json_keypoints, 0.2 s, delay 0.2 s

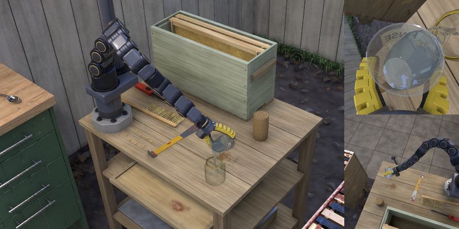R 525 71 126, 67 30 -68, -47 -53 -70, 56. Camera 1282 -848 1178, -58 54 -61, 72 69 -8
{"arm": {"points": [444.3, 35.6, 207.2, 542.8, 91.8, 152.3, 506.7, 51.0, 98.9]}}

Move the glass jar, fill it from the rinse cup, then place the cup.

{"arm": {"points": [447.7, 34.8, 207.6, 547.9, 85.5, 153.9, 513.5, 58.5, 104.6]}}
